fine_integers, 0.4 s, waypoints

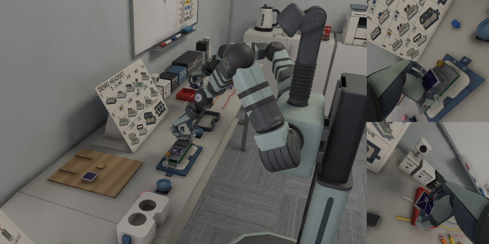R 570 -452 106, 12 -4 -99, 91 -39 12, 25, tips 13 14 91, 13 65 91, 5 38 53, -9 36 47. L 448 10 78, -15 10 -98, -99 -1 15, 25, tips 13 -14 90, 14 -66 91, 6 -38 53, -8 -36 47. Base. Camera 46 1076 752, 31 -83 -47, -93 -37 3
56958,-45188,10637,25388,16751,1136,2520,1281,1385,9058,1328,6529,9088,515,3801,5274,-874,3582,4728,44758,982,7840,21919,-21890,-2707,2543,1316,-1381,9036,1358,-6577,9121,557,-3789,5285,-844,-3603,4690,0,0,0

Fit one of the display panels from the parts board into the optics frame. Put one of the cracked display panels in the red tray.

59244,-54150,9742,25773,15530,1333,1012,1305,1837,8950,1410,6123,9036,516,3803,5266,-871,3545,4802,44749,984,7858,21915,-21896,-2694,1049,1361,-1794,8948,1405,-6119,8978,559,-3792,5278,-842,-3606,4683,-5,-18,1
